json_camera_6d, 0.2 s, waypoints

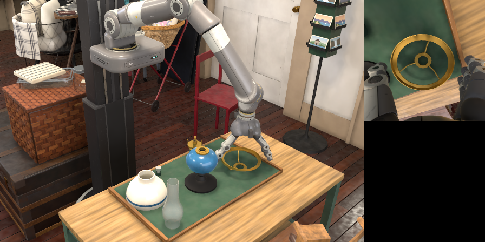R 240 139 1580, -2 87 48, 98 -8 18, 152, tips 0 -104 169, 30 103 171, 0 103 171, -30 103 171. Camera 950, 2 -87 -48
{"arm": {"position": [0.240, 0.139, 1.580], "rotation": [-0.196, -0.478, 0.856, 0.980, -0.082, 0.179], "gripper": 0.152, "thumb": [0.000, -0.104, 0.169], "index": [0.030, 0.103, 0.171], "middle": [0.000, 0.103, 0.171], "ring": [-0.030, 0.103, 0.171]}}

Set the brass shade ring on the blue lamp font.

{"arm": {"position": [0.240, 0.141, 1.581], "rotation": [-0.196, -0.476, 0.857, 0.981, -0.083, 0.178], "gripper": 0.152, "thumb": [0.000, -0.090, 0.175], "index": [0.030, 0.089, 0.178], "middle": [0.000, 0.089, 0.178], "ring": [-0.030, 0.089, 0.178]}}
